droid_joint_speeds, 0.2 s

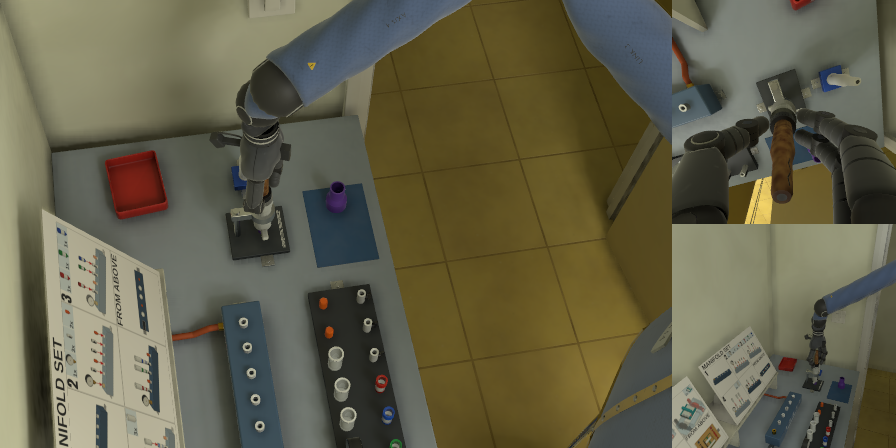R joints 119 15 -138 91 -50 27 -123, 855 -101 961, 0 0 -100, 28 -96 0, 35, tips 0 -31 176, 15 26 178, -15 26 177. Torso joints 689. Base. Camera 364 720 2558, 19 -45 -87, -88 -47 5

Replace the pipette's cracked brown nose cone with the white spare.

[-0.18, 0.13, 0.36, -0.06, -0.42, -0.16, 1.78, 0.74, 0.000, 0.006, 0.000, 0.000, 0.000, 0.000, 0.000, 0.006, 0.003, 0.000, 0.000, 0.000, 0.00]
